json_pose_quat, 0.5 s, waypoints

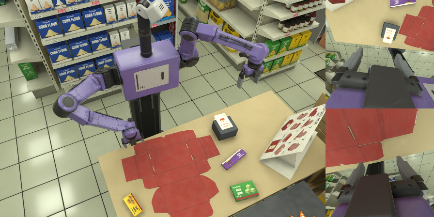R 300 -184 868, -17 10 -98, -8 -99 -9, 94. L 367 456 1200, -2 0 -100, 1 -100 0, 94. Base. Camera 1141 -296 2181, -60 21 -77, 35 94 -1
{"right": {"position": [0.300, -0.184, 0.868], "rotation": [0.048, -0.995, 0.035, 0.085], "gripper": 0.094}, "left": {"position": [0.367, 0.456, 1.200], "rotation": [0.001, 1.000, 0.003, -0.008], "gripper": 0.094}, "base": [0.000, 0.000, 0.000]}

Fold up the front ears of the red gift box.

{"right": {"position": [0.301, -0.184, 0.867]}, "left": {"position": [0.307, 0.418, 1.044], "rotation": [0.004, 0.955, 0.012, -0.297]}}
